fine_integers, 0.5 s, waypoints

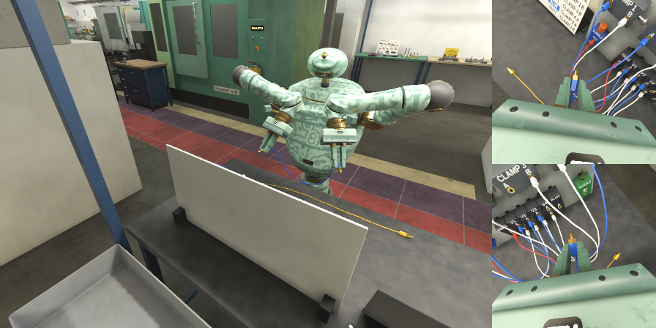R 513 -49 259, 61 -19 -77, -30 -96 1, 13. L 488 234 274, 52 37 -77, 56 -83 -1, 15. Base. Camera 1230 405 701, -68 -52 -52, -60 80 -1
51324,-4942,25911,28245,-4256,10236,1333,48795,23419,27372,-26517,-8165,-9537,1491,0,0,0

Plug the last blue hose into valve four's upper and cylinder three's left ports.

60794,-2449,16606,29399,-759,10553,642,54341,20776,27311,-28019,-4931,-10230,797,-8,-4,0
